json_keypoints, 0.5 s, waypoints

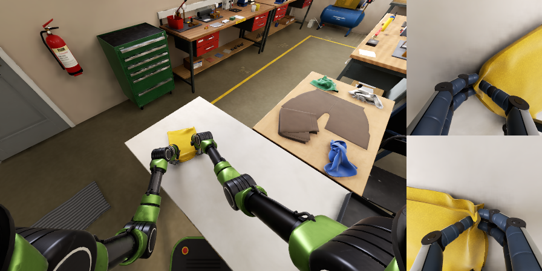R 666 38 17, 3 2 -100, -85 -52 -4, 5, tips 0 -9 140, 12 14 144, -12 10 144. L 592 171 22, 12 -4 -99, 93 -35 12, 0, tips 0 16 143, 12 -1 145, -12 1 145. Base. Head 0 52. Camera 108 1 889, 62 0 -79, 0 -100 0
{"right": {"points": [662.4, 34.7, 137.2, 676.6, 44.0, 17.8, 655.6, 31.1, 16.8], "thumb": [0.0, -9.5, 140.3], "index": [11.5, 14.1, 144.4], "middle": [-11.5, 10.5, 144.2]}, "left": {"points": [578.3, 175.7, 141.0, 601.7, 167.8, 23.1, 583.1, 174.7, 20.7], "thumb": [0.0, 15.6, 143.3], "index": [11.5, -0.6, 145.2], "middle": [-11.5, 1.1, 144.7]}, "base": [0.0, 0.0, 0.000], "head": [0.001, 0.902]}

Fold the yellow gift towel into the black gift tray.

{"right": {"points": [661.2, 33.1, 177.5, 671.3, 43.7, 58.0, 656.3, 30.5, 57.2], "thumb": [0.0, 9.9, 130.3], "index": [11.5, -7.1, 135.8], "middle": [-11.5, -6.2, 136.8]}, "left": {"points": [583.0, 175.0, 182.9, 602.6, 167.9, 64.3, 583.9, 174.9, 62.5], "thumb": [0.0, -11.1, 128.9], "index": [11.5, 20.3, 132.4], "middle": [-11.5, 20.8, 132.4]}, "base": [0.1, 0.1, 0.000], "head": [0.000, 0.903]}
